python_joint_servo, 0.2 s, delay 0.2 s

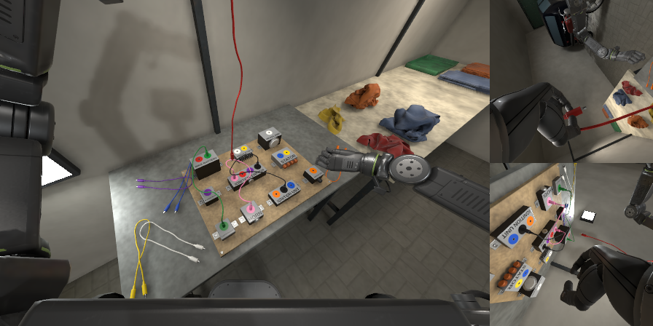R joints 3 81 -16 121 118 -23 -117, 490 -262 218, 86 13 -50, -15 99 0, 7, tips 14 26 91, 15 53 92, 5 36 63, -8 34 56, -18 33 50. L joints 97 34 -44 97 109 -62 -75, 486 13 619, 74 -56 -36, 58 81 -7, 0, tips 14 -30 89, 15 -48 91, 6 -38 53, -9 -36 47, -18 -35 42. Torso joints 819. Base. Head 0 50. Camera 130 -1 620, 64 0 -77, 0 -100 0
right.servo_j([0.045, 1.419, -0.281, 2.108, 2.055, -0.397, -2.050])
right.gripper.move(0.007)
right.move_thumb(0.014, 0.026, 0.091)
right.move_index(0.015, 0.053, 0.092)
right.move_middle(0.005, 0.036, 0.063)
right.move_ring(-0.008, 0.034, 0.056)
right.move_little(-0.018, 0.033, 0.050)
left.servo_j([1.692, 0.586, -0.769, 1.695, 1.901, -1.083, -1.313])
left.gripper.move(0.000)
left.move_thumb(0.014, -0.030, 0.089)
left.move_index(0.015, -0.048, 0.091)
left.move_middle(0.006, -0.038, 0.053)
left.move_ring(-0.009, -0.036, 0.047)
left.move_little(-0.018, -0.035, 0.042)
torso.move(0.819)
base.move(0.000, 0.000, 0.000)
head.move(0.001, 0.873)

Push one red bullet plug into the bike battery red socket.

right.move_index(0.014, 0.053, 0.091)
right.move_middle(0.004, 0.036, 0.062)
left.move_thumb(0.016, -0.045, 0.081)
left.move_index(0.018, -0.034, 0.082)
left.move_ring(-0.009, -0.035, 0.047)
left.move_little(-0.018, -0.034, 0.043)
base.move(0.000, 0.000, -0.001)
head.move(-0.002, 0.874)
